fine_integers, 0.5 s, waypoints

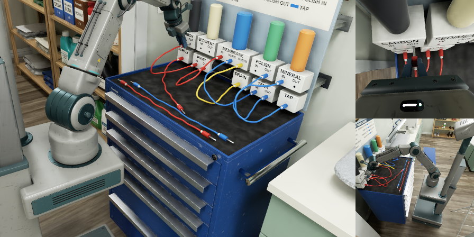R 681 281 129, 48 6 -87, 12 -99 0, 14. Base. Camera -207 -839 588, 54 67 -51, 81 -58 8
68136,28104,12890,-30030,-1753,-7829,1419,0,0,0

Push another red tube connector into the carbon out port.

72000,28577,12991,-30053,-1729,-7969,29,5,1,5
